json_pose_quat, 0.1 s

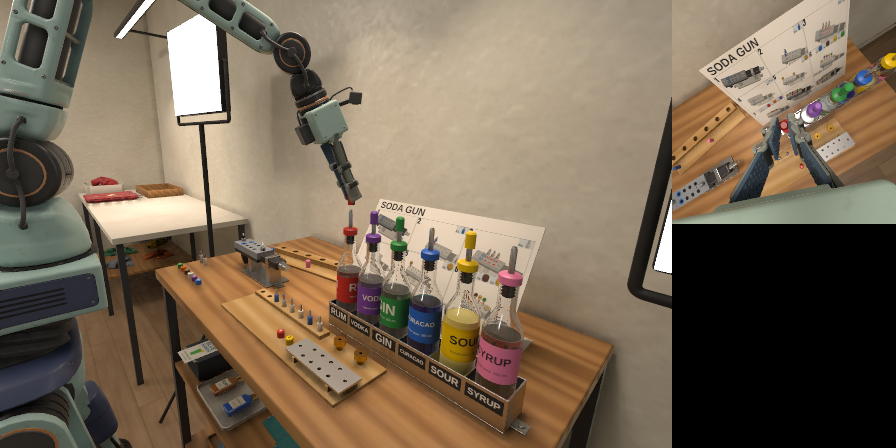R 541 -215 321, 42 -12 -90, -29 -96 0, 14. Base. Camera 63 -734 422, 63 74 -24, 77 -64 1
{"arm": {"position": [0.541, -0.215, 0.321], "rotation": [0.032, 0.964, -0.142, 0.223], "gripper": 0.014}, "base": [0.000, 0.000, 0.000]}

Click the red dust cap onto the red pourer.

{"arm": {"position": [0.541, -0.215, 0.318], "gripper": 0.000}}
